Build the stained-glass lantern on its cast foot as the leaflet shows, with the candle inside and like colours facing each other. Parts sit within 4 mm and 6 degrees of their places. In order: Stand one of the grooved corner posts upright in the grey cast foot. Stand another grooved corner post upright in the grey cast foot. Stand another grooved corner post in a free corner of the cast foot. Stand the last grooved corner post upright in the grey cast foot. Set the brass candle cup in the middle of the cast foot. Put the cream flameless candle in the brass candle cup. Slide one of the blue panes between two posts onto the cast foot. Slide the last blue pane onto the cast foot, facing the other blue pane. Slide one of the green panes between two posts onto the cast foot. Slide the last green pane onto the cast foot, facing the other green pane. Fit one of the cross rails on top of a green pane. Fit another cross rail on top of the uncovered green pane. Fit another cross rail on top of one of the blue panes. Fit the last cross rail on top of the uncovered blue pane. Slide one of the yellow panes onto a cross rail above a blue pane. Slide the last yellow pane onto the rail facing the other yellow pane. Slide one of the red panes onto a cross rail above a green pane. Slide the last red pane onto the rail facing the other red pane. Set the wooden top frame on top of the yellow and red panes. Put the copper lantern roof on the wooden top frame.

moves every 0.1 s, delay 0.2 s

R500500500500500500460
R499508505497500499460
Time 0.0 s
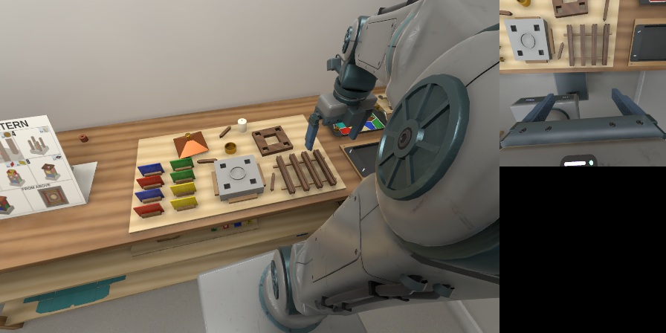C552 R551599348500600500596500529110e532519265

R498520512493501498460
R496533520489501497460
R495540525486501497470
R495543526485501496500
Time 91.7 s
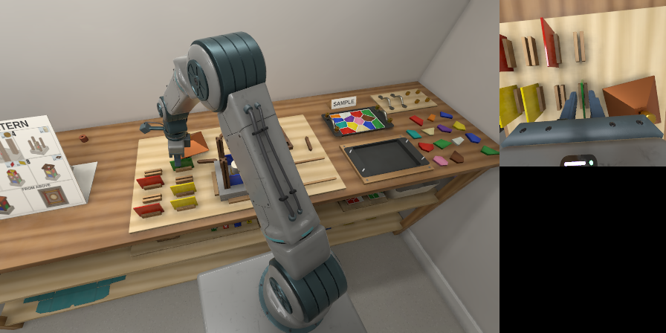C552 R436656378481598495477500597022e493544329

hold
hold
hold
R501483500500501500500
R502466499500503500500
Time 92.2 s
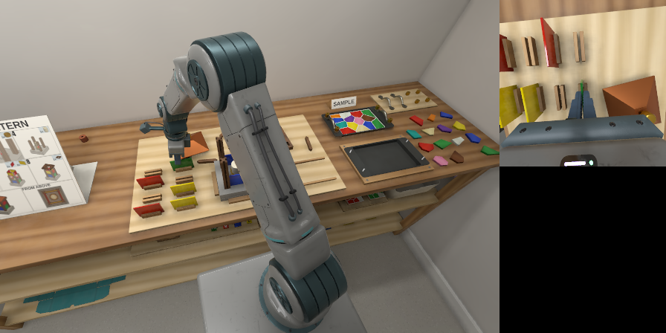C552 R436656378481598495477500597003e493544329

R507455498500508501500
R513458496500514501500
R517467496500518500500
R518476495501520500500
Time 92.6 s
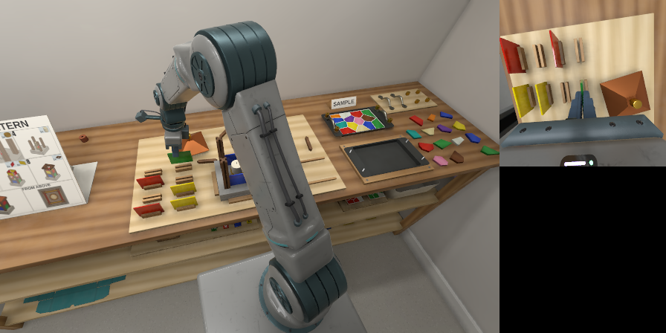C552 R438641377480598497487500599003e498537322

R518482495500520501500
R519483495500520501500
R520482495500520501500
R519482495501520500500
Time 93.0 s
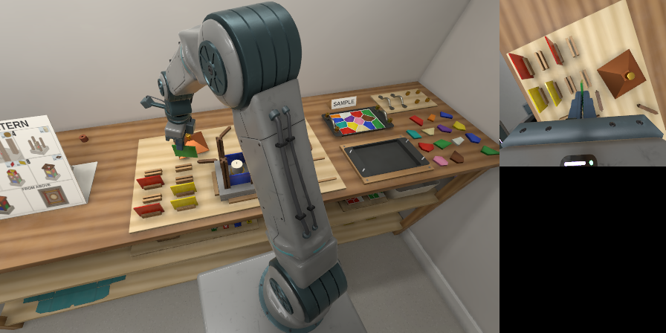C552 R446633376479598503515500599003e503530313

R519482495501520500500
R519483495500520500500
R519483495500520501500
R519483495500520501500
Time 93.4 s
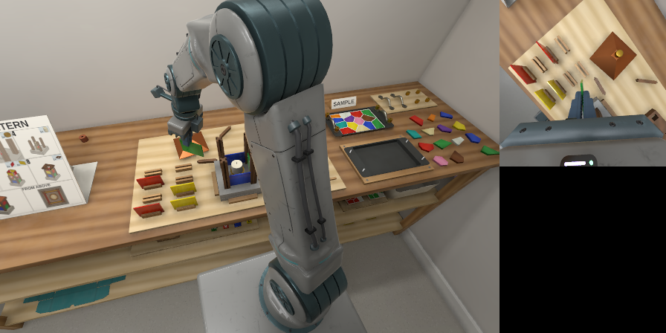C552 R453626374480598510542499591003e507526304

R520482495501520501500
R519482495501520500500
R519482495501520500500
R519482495500520500500
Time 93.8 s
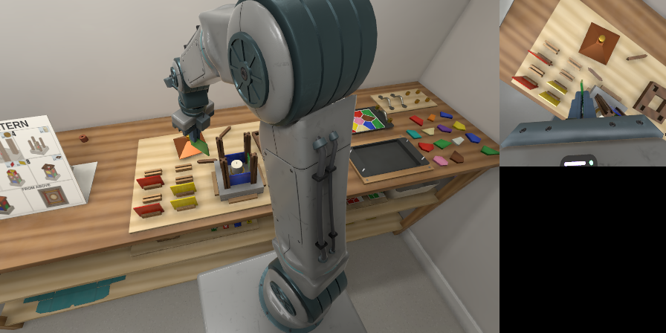C552 R461619372483597516565499576003e513522296

R520482494500520501500
R520483494500520501500
R520483495501520501500
R520483495500520500500
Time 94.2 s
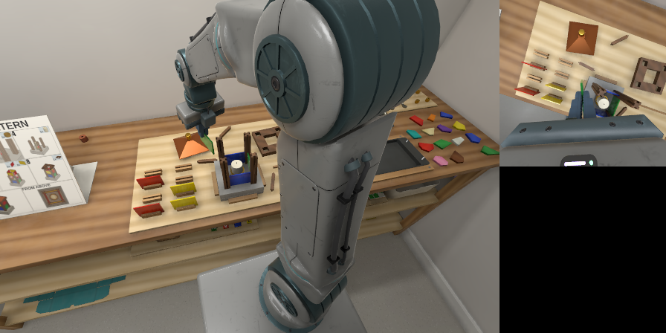C552 R470611369487597521586500552003e518520288

R520483494500520500500
R518486495500518501500
R514500496501513501500
R508513498500508500500
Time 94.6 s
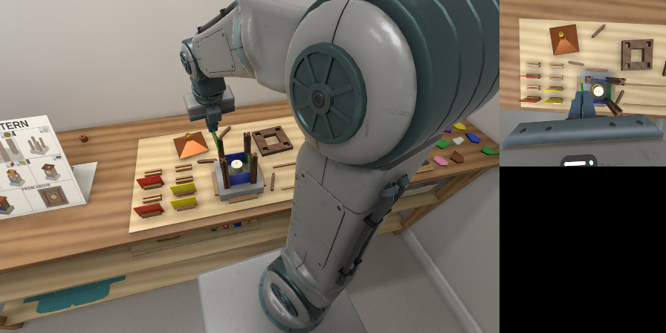C552 R477605367492597524595500530003e524519282

R503515499
hold
hold
hold
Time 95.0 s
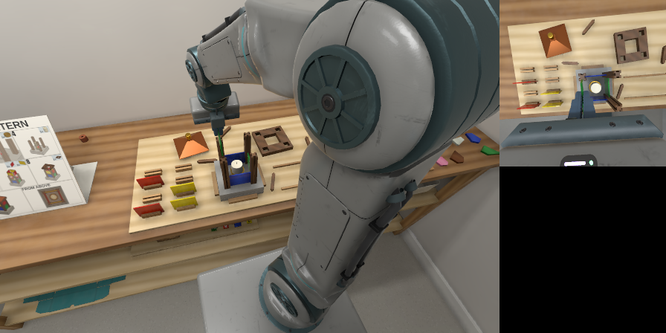C552 R479609367494597524597500523003e524519282

hold
R500502500501501500500
R501504500
R501506500
R501506500
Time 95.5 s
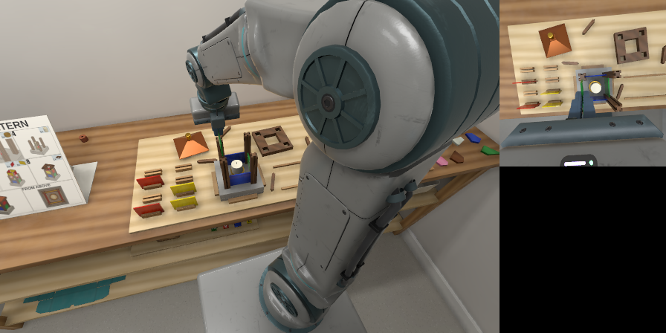C552 R479610367494597525597500523003e524519282

hold
R500502499499500500500
R500503500496500499500
R499506502494500499500
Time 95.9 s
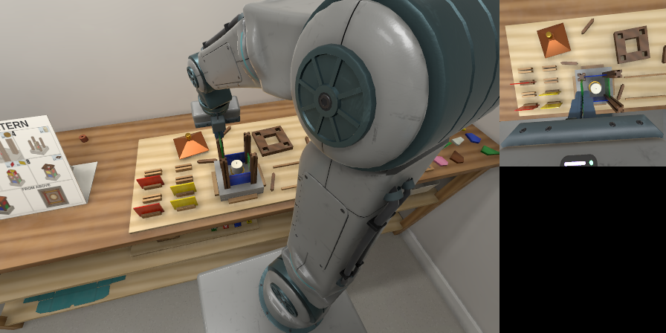C552 R479612366494597525597500523003e523519283

R499512502495500499500
R500520501
R501530500
R501538500
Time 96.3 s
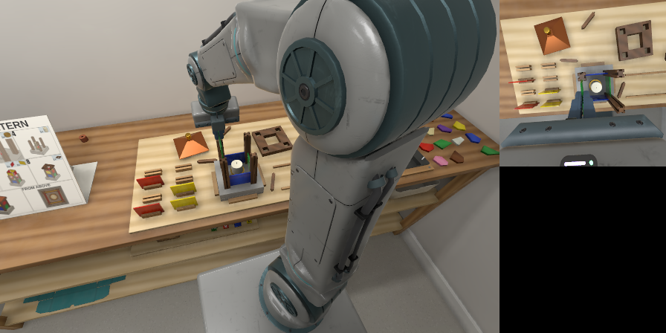C552 R479615367495598519597500523003e520520287

R500542500
R500542500
R500541500
R500539500
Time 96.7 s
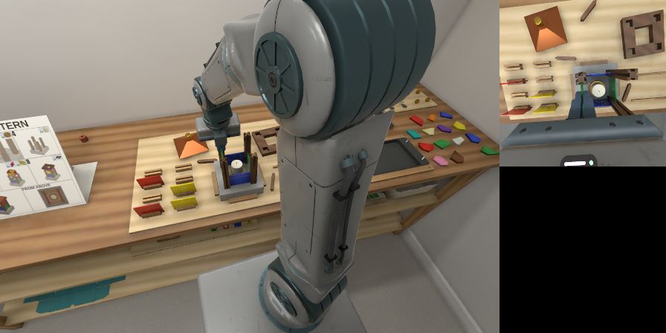C552 R479630367495598519597500523003e514522294

R500531500
R500522500
R500511500
hold
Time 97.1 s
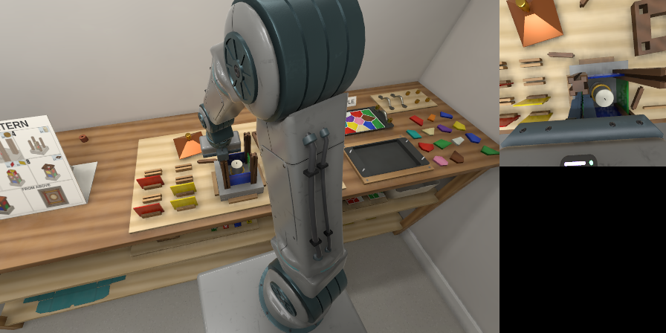C552 R479644367495598519597500523003e509524302

hold
R500500499500500500519
hold
hold
